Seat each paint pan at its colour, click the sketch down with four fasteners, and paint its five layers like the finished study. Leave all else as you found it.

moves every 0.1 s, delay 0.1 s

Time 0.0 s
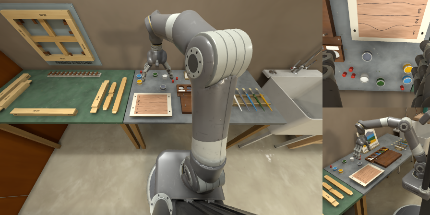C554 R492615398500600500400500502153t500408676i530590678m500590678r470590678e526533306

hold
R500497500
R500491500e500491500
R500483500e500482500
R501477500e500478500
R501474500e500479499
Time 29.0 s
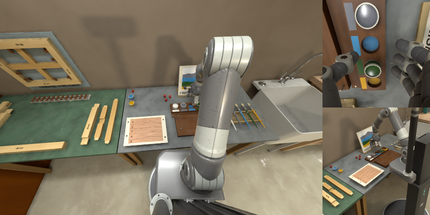C554 R560672396500600500505500600068t500454676i530544678m500544678r470544678e540542321

R435500510500509500500
R435501510500509500500
R436501511500509500500
R436499511500508501500
R435500510500508501500
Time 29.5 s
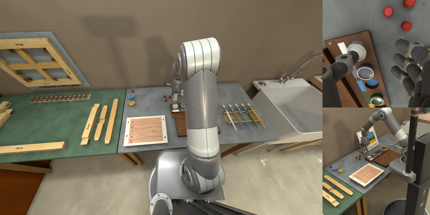C554 R528673401501600500521500598068t500454676i530544678m500544678r470544678e522544322

R436500511501509500500
R436500510501509500500
R435500510500509501500
R436500511500509501500
R436500511501508501500
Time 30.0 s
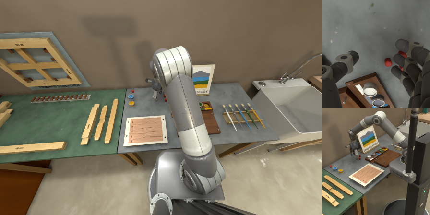C554 R489673407501600500539500592068t500454676i530544678m500544678r470544678e505552325

R436500511501508500500
R436500511500509500500
R436501511500509501500
R437500510501509501500
R442500509501508501500
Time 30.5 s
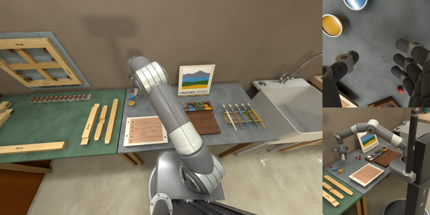C554 R453673413501600499554500584068t500454676i530544678m500544678r470544678e489568329

R448500509501507501500
R463505507500505501500
R479510504500504501500
R492509502
R498503501501501501500
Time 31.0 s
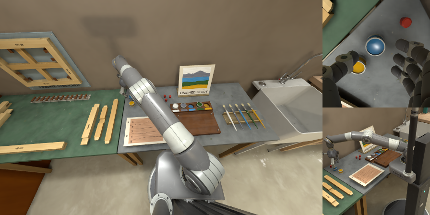C554 R429675416501600499564500577068t500454676i530544678m500544678r470544678e479588334

hold
hold
hold
hold
hold
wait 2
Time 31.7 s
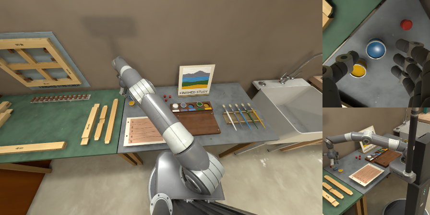C554 R429676417500600500565500576068t500454676i530544678m500544678r470544678e479589334

R501505501
R501511501t500503500i500498500m500498500r500498500
R500517500i500497500m500497500r500497500
R500520500i500499500m500499500r500499500
R500517500t500506500i500497500m500497500r500497500
